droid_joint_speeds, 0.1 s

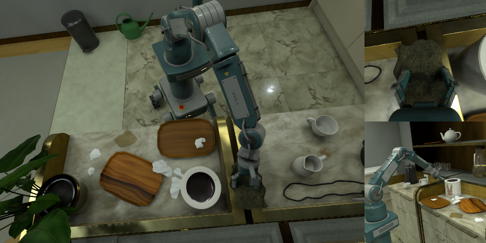R joints 0 47 76 -47 25 -115, 754 -55 112, 60 -30 -74, -44 -90 1, 62. Base. Camera 734 -227 802, -40 10 -91, 40 91 -8

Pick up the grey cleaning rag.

[0.00, 0.00, 0.00, 0.00, 0.00, 0.00, 0.12, 0.000, 0.000, 0.00]
